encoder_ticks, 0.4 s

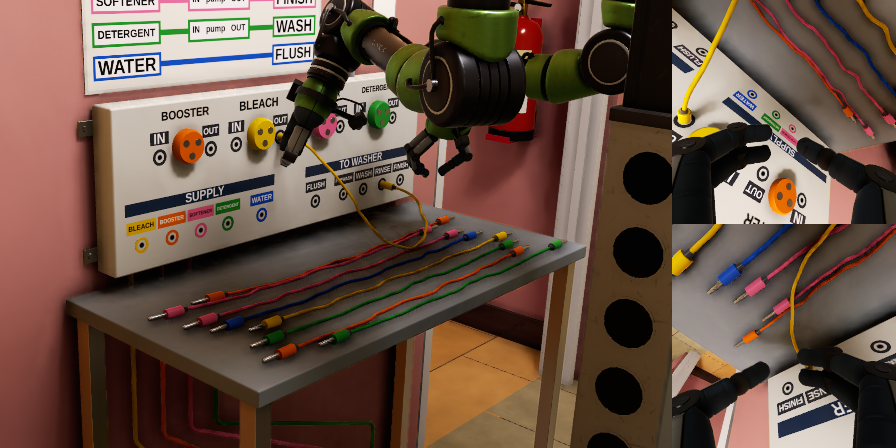R joints -3 -5 93 -38 -92 -53, 472 -275 117, 33 -5 -94, 44 89 11, 26, tips 0 -23 130, 12 21 130, -12 21 131. L joints -24 -7 111 -31 -111 -30, 460 142 210, 51 0 -86, -52 79 -31, 23, tips 0 21 130, 12 -20 131, -12 -20 130. Torso joints 816. Base. Camera -532 1157 530, 63 -72 -29, -75 -66 4
2011,1994,3111,1619,998,1441,26,0,-23,130,12,21,130,-12,21,131,1775,1964,3309,1691,789,1711,23,0,21,130,12,-20,131,-12,-20,130,816,0,0,2048

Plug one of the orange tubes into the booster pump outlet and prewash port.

2023,2047,3005,1651,921,1635,27,0,-22,130,12,21,131,-12,21,131,1938,1978,3219,1711,789,1764,24,0,21,130,12,-20,131,-12,-20,131,816,0,0,2048
